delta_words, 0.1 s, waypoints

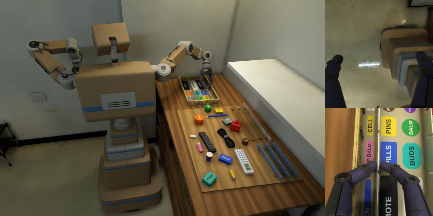R 352 843 1397, 2 83 -56, -99 -4 -10, 3, tips 0 -11 145, 0 9 146. L -583 787 1327, 0 100 0, 98 0 18, 126, tips 0 75 146, 0 -74 147. Base. Camera 882, 1 60 80, 100 -1 0

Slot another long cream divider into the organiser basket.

R left 1 up 15 tipaway 0 close 1t500501500i500500500 L right 0 tipaway 0
